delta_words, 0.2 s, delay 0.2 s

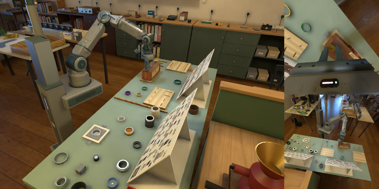R 49 566 1252, 0 100 0, -39 0 92, 23. Base. Camera 680, 1 54 84, 100 -2 0

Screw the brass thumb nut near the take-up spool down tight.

R down 1 near 1 tipnear 1 open 10 B500500500
